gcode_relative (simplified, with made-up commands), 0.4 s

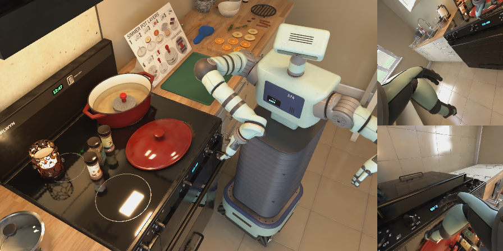R 439 -63 987, -25 -71 -65, 83 18 -52, 59, tips 12 4 105, 20 75 105, 5 75 105. L 324 419 1105, 0 0 -100, -96 28 0, 62, tips 13 -2 104, 20 -77 106, 5 -76 105. Base. Camera 1185 399 1996, -53 -46 -71, -66 75 1

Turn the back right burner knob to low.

T1 G91 G1 X1.8 Y3.8 Z8.0 A0.0 B0.0 C0.0 S59.4
